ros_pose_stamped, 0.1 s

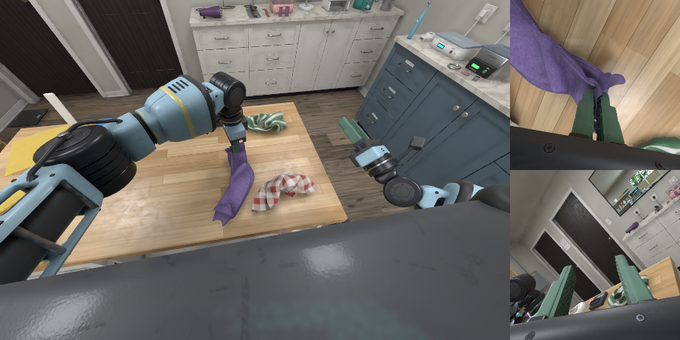R 477 -328 1053, 93 29 23, 37 -79 -49, 50. L 562 -17 921, 0 0 -100, 97 22 0, 6. Base. Head -10 55. Camera 141 -13 1380, 57 -10 -82, -17 -99 0
right_pose: {position: {x: 0.4767, y: -0.3277, z: 1.0527}, orientation: {x: -0.616, y: 0.070, z: -0.719, w: 0.315}}
right_gripper: {position: 0.0498}
left_pose: {position: {x: 0.5621, y: -0.0170, z: 0.9210}, orientation: {x: 0.624, y: 0.782, z: -0.002, w: 0.001}}
left_gripper: {position: 0.0060}
base: {forward: 0.0000, left: 0.0000, turn_left: 0.000}
head: {pan: -0.172, tilt: 0.958}

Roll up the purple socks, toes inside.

right_pose: {position: {x: 0.4767, y: -0.3275, z: 1.0526}, orientation: {x: -0.616, y: 0.070, z: -0.719, w: 0.314}}
left_pose: {position: {x: 0.5560, y: -0.0170, z: 0.9390}, orientation: {x: 0.623, y: 0.782, z: 0.000, w: 0.001}}
left_gripper: {position: 0.0071}
base: {forward: 0.0000, left: -0.0001, turn_left: 0.000}
